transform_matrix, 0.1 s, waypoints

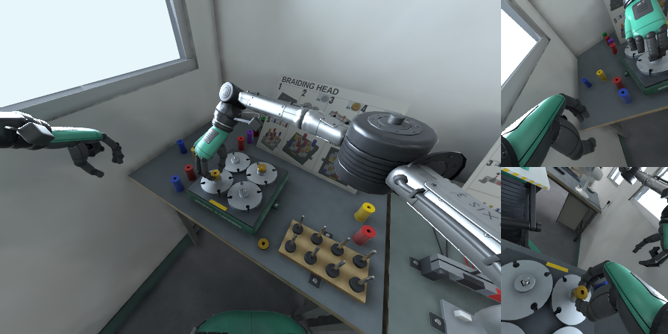R 502 115 98, 0 0 -100, -67 74 0, 18, tips 16 32 124, 24 66 125, 6 63 124, -10 43 56, -22 42 51. L 467 388 157, 0 0 -100, -97 26 0, 38, tips 15 -20 124, 24 -73 125, 6 -73 126, -10 -40 66, -21 -39 60. Base. Head 1 36. Camera 155 2 468, 71 1 -71, 2 -100 0
right matrix: -0.742 -0.670 -0.004 0.502 -0.670 0.742 -0.002 0.115 0.005 0.001 -1.000 0.098; gripper: 0.018; thumb: 0.016 0.032 0.124; index: 0.024 0.066 0.125; middle: 0.006 0.063 0.124; ring: -0.010 0.043 0.056; little: -0.022 0.042 0.051
left matrix: -0.256 -0.967 -0.004 0.467 -0.967 0.256 -0.001 0.388 0.002 0.003 -1.000 0.157; gripper: 0.038; thumb: 0.015 -0.020 0.124; index: 0.024 -0.073 0.125; middle: 0.006 -0.073 0.126; ring: -0.010 -0.040 0.066; little: -0.021 -0.039 0.060
base: 0.000 0.000 0.000
head: 0.017 0.628

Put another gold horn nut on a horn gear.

right matrix: -0.749 -0.663 -0.002 0.502 -0.663 0.749 -0.002 0.115 0.003 0.000 -1.000 0.099; gripper: 0.003; thumb: 0.018 0.048 0.118; index: 0.022 0.056 0.122; middle: 0.006 0.058 0.122; ring: -0.010 0.044 0.055; little: -0.021 0.041 0.052
left matrix: -0.256 -0.967 -0.004 0.466 -0.967 0.256 -0.001 0.387 0.002 0.003 -1.000 0.157; gripper: 0.039
base: 0.000 0.000 0.001
head: 0.020 0.629
